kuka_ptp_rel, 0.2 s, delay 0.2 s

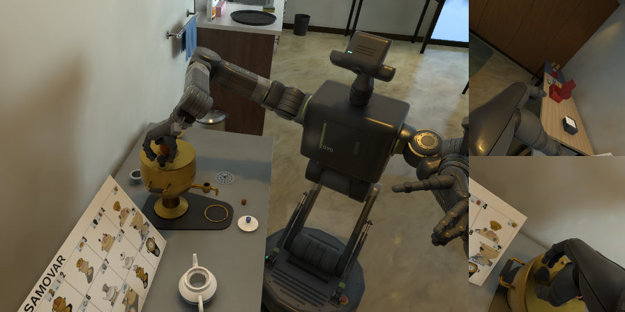R joints 140 59 -121 102 75 -102 102, 497 -422 284, 0 0 -100, 35 -94 0, 39, tips 15 20 124, 24 74 125, 7 74 125, -9 40 63, -22 40 57. L joints 67 46 -8 135 41 -97 117, 491 242 465, 73 -64 -24, -66 -75 -1, 96, tips 15 12 123, 21 -106 124, 4 -106 125, -13 -107 122, -28 -104 102. Torso joints 196. Base. Camera 1093 185 921, -69 -41 -60, -55 83 6

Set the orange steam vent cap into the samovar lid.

R: PTP_REL {A1 1.08, A2 -0.55, A3 0.95, A4 -1.26, A5 0.77, A6 -1.38, A7 -1.50}
R: GRIP(38.2)
R: SET_ring({ring_x 0.0, ring_y 0.0, ring_z 1.7})
